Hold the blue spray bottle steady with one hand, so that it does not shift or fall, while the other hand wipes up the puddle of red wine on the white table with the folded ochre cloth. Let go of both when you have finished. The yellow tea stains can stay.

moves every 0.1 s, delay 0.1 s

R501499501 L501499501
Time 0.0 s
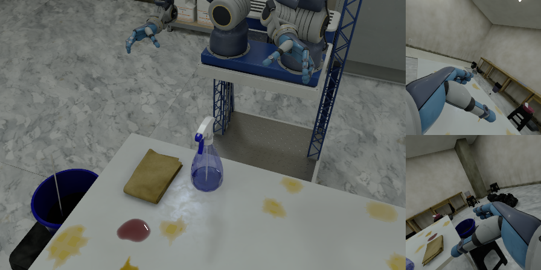C544 R440687563518522404402492480080t513490603i518589604m503590605r489590602e459601616 L542635450449520416415505553081t513510603i518411604m503411605r489410602e575572550

R497499496 L498497501500501499500
R492498489502499501500 L495494500501503498500
R484497479504498502500 L489491499502506497500
R476496470506497503500 L485489498503509496500
R470496463507497503500 L485496498503512494500
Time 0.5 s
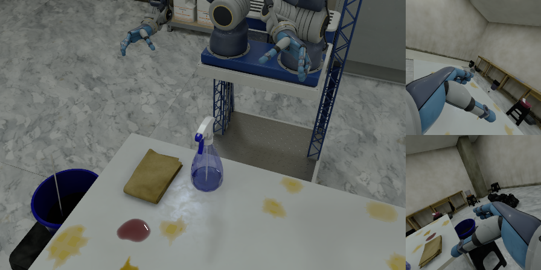C544 R433687554520528406403491476080t513490603i518589604m503590605r489590602e458599608 L537632450443525421420507560081t513510603i518411604m503411605r489410602e577572553

R469496460507497503500 L490508498504513493500
R471496457507497504500 L494519498505513493500
R474497454508497504500 L496526499504514493500
R482499451508496504500e498497471 L497530499504514493500
R491502449509496504500e498498471 L497531499505513493500
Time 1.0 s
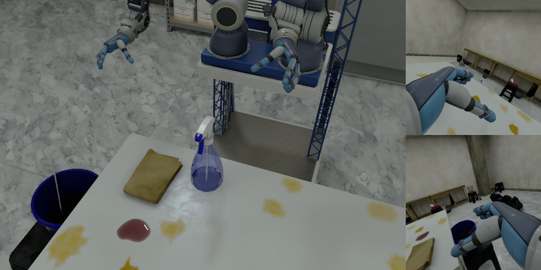C544 R418687527525544414406488467080t513490603i518589604m503590605r489590602e456596590 L533645449429540442441511580081t513510603i518411604m503411605r489410602e575572548

R501505449509497504500e499498469 L497531499505513493500
R510507449509496505500 L497530499504514493500
R518509451509496504500 L497530499504514493500
R524510454508496504500 L496530499504514493500
R527511455508496504500 L496530499504513493500
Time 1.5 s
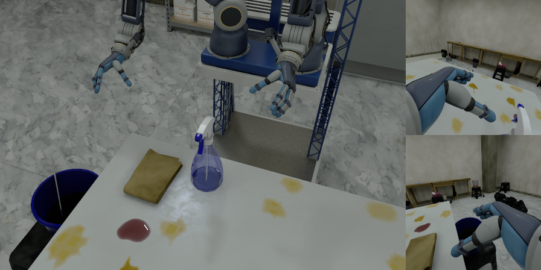C544 R425691503527558423410487459080t513490603i518589604m503590605r489590602e456595573 L530661448424552462462511592081t513510603i518411604m503411605r489410602e571575534

R527511456508497504500 L496529499504513493500
R527510456507497504500e507502465 L496527499504514493500
R527511455507497503500e508504465 L495525499504514493500
R527511455508496503500e512504462 L494528499504513493500
R527511455508496504500e515504461 L492534499504511494500
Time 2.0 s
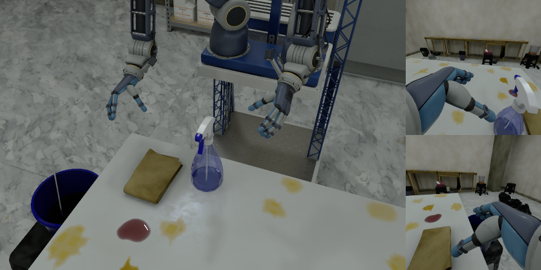C544 R441699476528571435414488450080t513490603i518589604m503590605r489590602e461597553 L527679448425566488489506599081t513510603i518411604m503411605r489410602e569580519

R525515458507497504500e515509459 L490538500503510495500
R523523463506497503500e518514452 L488539501503510495500
R518528472505498502500e518518452 L488535501503509495500
R512530482503499502500e510521462 L490529500502507496500
R507526490 L493522501501505497500
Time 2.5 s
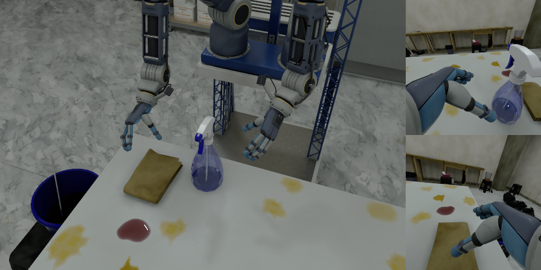C544 R450713460527578443417489446080t513490603i518589604m503590605r489590602e469604530 L521698448430572503505501600081t513510603i518411604m503411605r489410602e563591503

R504519494501500501500 L495515501501504498500
R503510497 L497507501
L500502501500501499500
hold
hold
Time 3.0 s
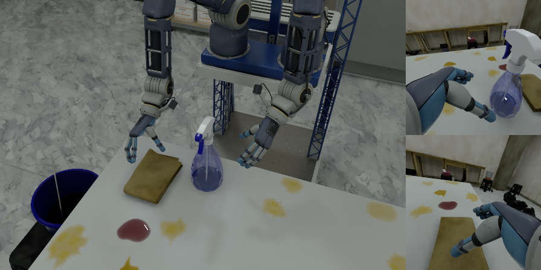C544 R451717459526578444417489446080t513490603i518589604m503590605r489590602e468609526 L520701449432573506509500600081t513510603i518411604m503411605r489410602e561593500

R501499500
hold
hold
R500499501 L500498501
hold
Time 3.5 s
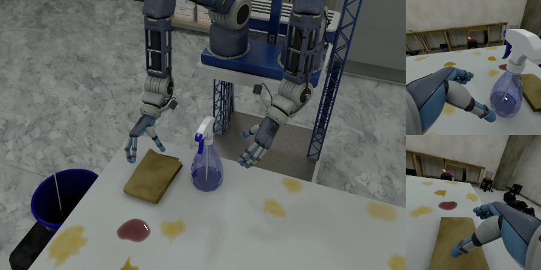C544 R451717459526578444417489446080t513490603i518589604m503590605r489590602e469609525 L520701449432573506509500600081t513510603i518411604m503411605r489410602e561593500

hold
R501500501 L500500501
R502506498e503506492 L493502501
R504514495e508512483 L484504502
R506519493500499500500e514517475 L475507503
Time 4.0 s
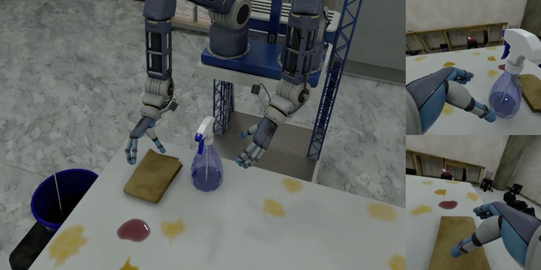C544 R452720458527578444417489446080t513490603i518589604m503590605r489590602e470611522 L517702449432573506509500600081t513510603i518411604m503411605r489410602e559594500

R506522493e519520470 L470508503
R506520493e520520472 L471507503
R505516495e518518478 L475505503
R503513497e515515483 L477502502
R502512498e512514485 L478501503
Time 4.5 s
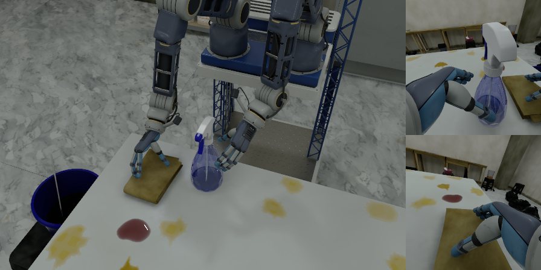C544 R454731454527578444417489445080t513490603i518589604m503590605r489590602e479621509 L501706450432573506509500600081t513510603i518411604m503411605r489410602e550598499

R501511499e512513486 L481500503
R501509500e512512488 L485500502
R501506500e508508493 L492500501
hold
hold
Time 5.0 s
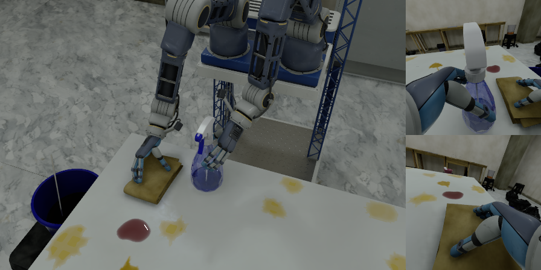C544 R454734454527578444417489445080t514489603i518589604m503590605r491591602e484625505 L496706450432573506509500600081t513510603i518411604m503411605r489410602e546599500

hold
Rt498505501i500495501m500495500r498494500 Lt500496501i500505501m500505500r500505500
Rt499505501
Ri500494501m500495500 Li500506501m500505500r500505500
Rt498508501i500495500m500495500r499493501 Lt500494500i500505500m500505500r500505500
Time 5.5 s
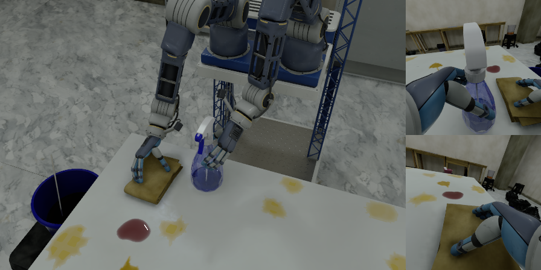C544 R454734454527578444417489445080t514492604i518583605m504586605r491587601e484625505 L496706450432573506509500600078t513506604i518417605m503416605r490415602e546599500

Rt498508501i500495500m500495500r499492501 Lt500494500i500505500m500505500r500505500
Rt498508501i500496500m500495500 Li500504500m500505500r500505500
Rt498506500i500496500m500495500r499493501 Lt500495500i500504500m500505500r500505500
Rt498505500i500496500m500495500r499493501 Lt500494500i500504500m500505500r500505500
Rt498505500i500496500m500495500 Lt500494500i500504500m500505500r500505500
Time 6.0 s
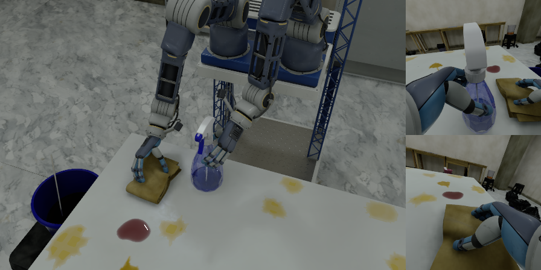C544 R454734453526578444417489445066t515500604i518576605m504580605r491582602e484625505 L496706450432573506509500600063t513498604i518424605m503423605r490422602e546599500

Rt498506500i500496500m500495500r499494501 Lt500495500i500504500m500505500r500505500
Rt498506500i500496500m500495500r499494500 Lt500495500i500504500m500505500r500505500
Rt498506500i500496500m500495500 Lt500495500i500504500m500505500r500505500
Rt498505500i500495500m500495500r498494500 Lt500495500i500505500m500502500r500505500
Rt498505500i500495500m500495500r498494501 Lt500495500i500505500m500499500r500505500
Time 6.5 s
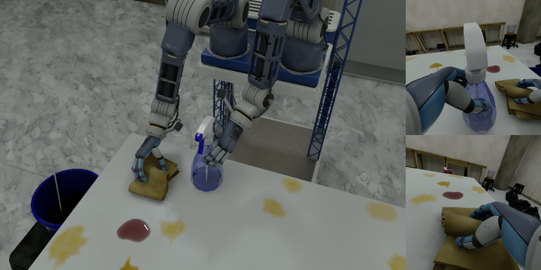C544 R454734453526578444417488445053t514506604i517570605m504574605r491578601e484625505 L496706450432573506509500600050t513492604i517430605m504428605r490429602e546599500

Rt499505500i500495500m500495500r498493501 Lt500501500i500505500r500501500
Rt499505500i500495500m500495500 Lt500499500i500501500m500501500
Rt499504500i500495500m500495500 Lt500491500i500504500m500503500r500501500
Rt499504500i500495500m500495500r499495500 Lt501481498i500508499m500506499r500502500
Rt499504500i500495500m500495500r499495500 Lt501476496i500511498m500507499r500503500
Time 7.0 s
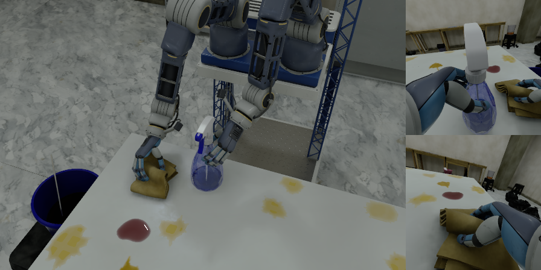C544 R454734453526578443417488445042t514511605i517563605m504568605r491574602e484625505 L496706450432573506509500600047t513490605i518432606m504429605r490430602e546599500

Rt499499500i500495500m500495500r499500500 Lt501478496i500511498r500504500
Ri500494500m500495500 Lt501478496i500513498m500508499
Ri500494500m500495500 Lt500478496
Ri500494500m500495500
Ri500494500m500494500 Lm500507499
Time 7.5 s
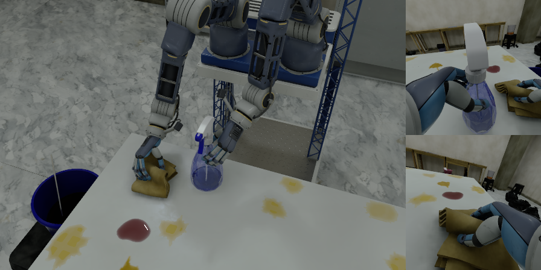C544 R454734453526578443417488445036t514511605i517555606m504564606r491573601e484625505 L496706450432573506509500600045t514489605i518433605m504430605r489431602e546599500

Ri500493500
Ri500493499m500494499
Ri500492499m500493499
Ri500492499
Rm500494499
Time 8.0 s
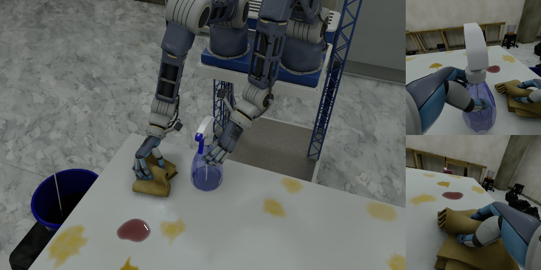C544 R454734453526578443417488445031t514510605i518548606m504559606r491572601e484625505 L496706450432573506509500600045t514489605i518433605m504430605r489431602e546599500

Ri500492499m500494499
Ri500492498m499494499
Ri500492498m499494499
Rt499506500i499495498m500498499r498499501
Rt500515498i499491496m500496498r498498501
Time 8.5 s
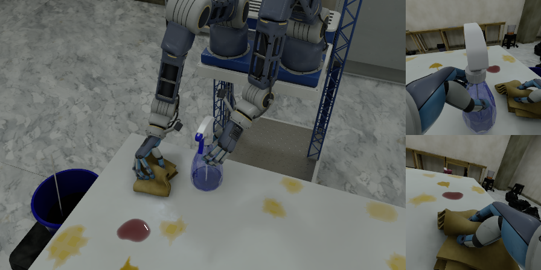C544 R454734453526578443417488445028t514510605i518544606m503557606r491571601e484625505 L496706450432573506509500600045t514489605i518433605m504430605r489431602e546599500

Rt501524495i498487494m500493497r498497501
R502503502t501525495i499487494m500492498r498497500
Rt501523495i499487494m500493498r498497500
Rt501523495m500494499
Rt502523494i500486494m500495499r499498500
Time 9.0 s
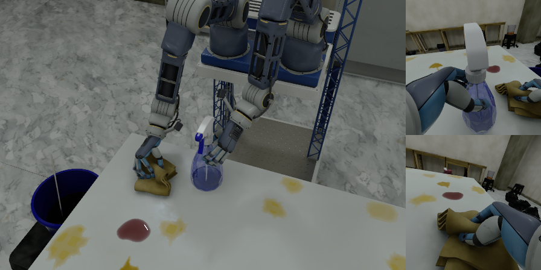C544 R454734453526578443417488445017t513516604i517541605m503551604r491567601e484625505 L496706450432573506509500600045t514489605i518433605m504430605r489431602e546599500

Rt501523494
Rm500495499r499498500
Rt501523494m500495499
Rt501524494m500495499r499498501
hold
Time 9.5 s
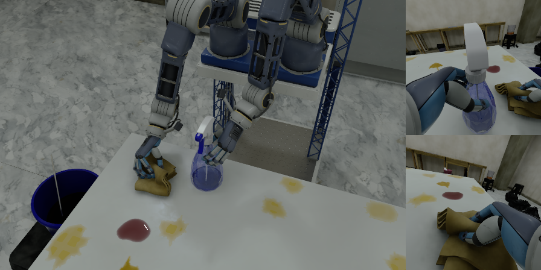C544 R454734453526578443417488445015t514517605i519541605m503549604r491565601e484625505 L496706450432573506509500600045t514489605i518433605m504430605r489431602e546599500

Rm501495498r499498501
Rt500525493m501494498
Lt499478495i499512498r501504499
Rr499498500
hold
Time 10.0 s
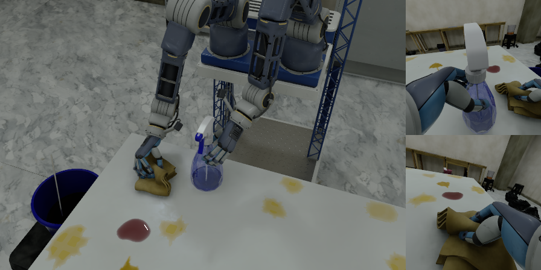C544 R454734453526578443417488445014t514517605i519541605m504547604r491564601e484625505 L496706450432573506509500600045t513489604i518433605m504430605r490431602e546599500

hold
R499496497
R495488490500500498500
R487482478r499498500
R480482468499499499500
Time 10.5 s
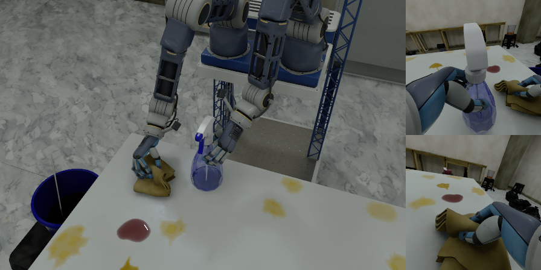C544 R451730448527578443417490446014t514517605i519541605m504546604r490562601e484623506 L496706450432573506509500600045t513489604i518433605m504430605r490432602e546599500

R475488460498498499500
R472495455498498499500t500525493r500498500e480518500
R472498454e478524499
R473499457498499499500m500496499
R477502464r500499500
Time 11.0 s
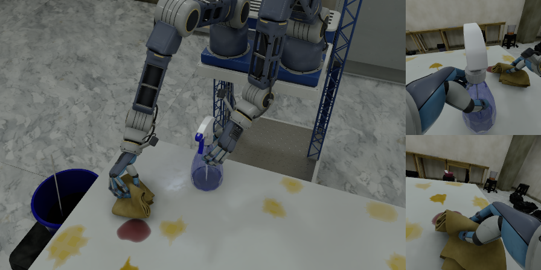C544 R437727425531576442418490443013t514517605i519541605m504546604r490560601e474632506 L496706450432573505509500600045t513489604i518433605m503430605r490432602e546599500

R481505471498499500500r500499500
R486511476t500526492m500496498
R489515481r500499500
R491515487r500499500
R494512491499500499500r500499500
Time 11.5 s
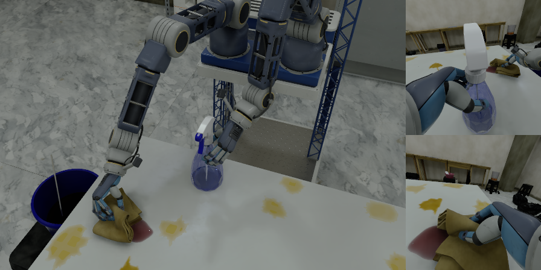C544 R429733412531575441419489443013t515518605i519541605m504545604r490558601e468648505 L496706450432573506509500600045t513489604i518433605m503430605r490432602e546599500

R498508496
R500506500r499501501
hold
hold
R509506496r499502502
